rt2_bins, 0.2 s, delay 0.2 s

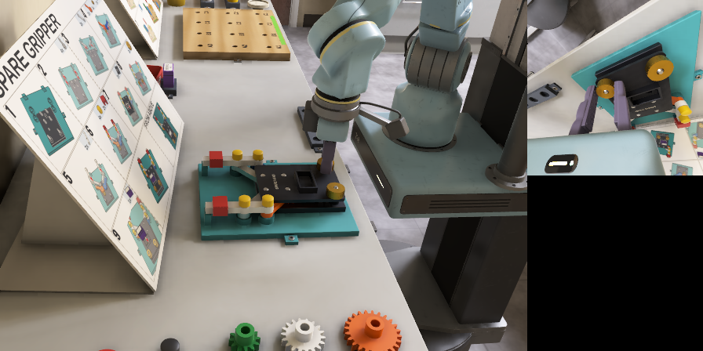R 373 352 901, 0 0 -100, 25 97 0, 25. Camera 583 1030 1337, -14 -82 -55, -99 12 7

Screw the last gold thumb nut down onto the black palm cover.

0 130 125 128 128 128 46 202
